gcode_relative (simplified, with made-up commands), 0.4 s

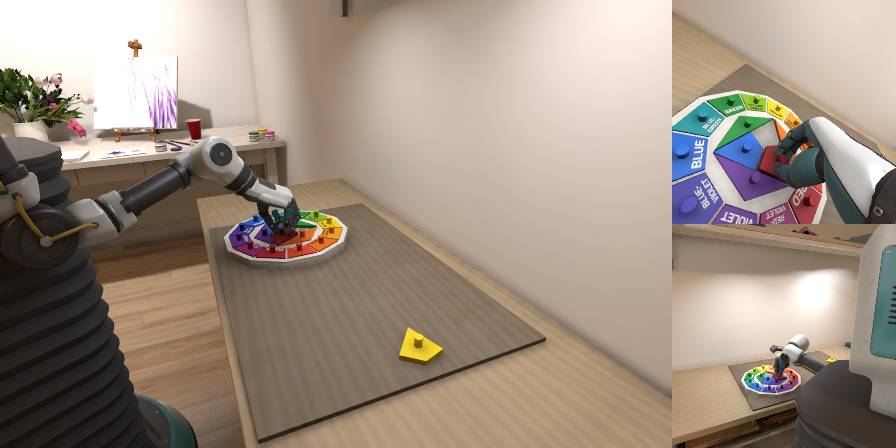R 478 -303 54, 12 5 -99, 83 -56 8, 6, tips 15 37 124, 23 58 126, 6 59 125, -10 40 64, -21 39 57. Base. Camera -52 -928 407, 70 60 -39, 64 -76 -3

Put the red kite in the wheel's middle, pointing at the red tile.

G91 G1 X1.4 Y0.9 Z-5.2 A-2.8 B4.8 C-0.1 S3.8
